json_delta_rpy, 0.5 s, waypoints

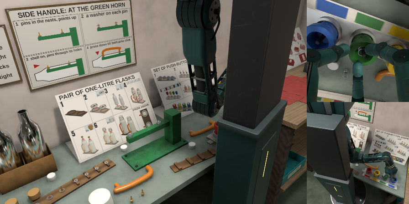R 59 -396 829, 0 0 -100, 38 92 0, 29, tips 0 -23 152, 20 11 152, -19 11 152. Base. Camera -327 627 1391, 63 -64 -44, -73 -68 -5

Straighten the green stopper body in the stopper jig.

{"arm": {"position": {"x": 0.6, "y": 2.5, "z": 2.7}, "rotation": {"roll": 0.0, "pitch": 0.0, "yaw": -3.8}, "grip": 0.35, "thumb": {"thumb_x": 0.0, "thumb_y": -13.2, "thumb_z": 0.0}, "index": {"index_x": 11.7, "index_y": 7.0, "index_z": 0.1}, "middle": {"middle_x": -12.1, "middle_y": 6.9, "middle_z": 0.1}}, "base": {"forward": 0.2, "left": 0.0, "turn_left": 0.0}}
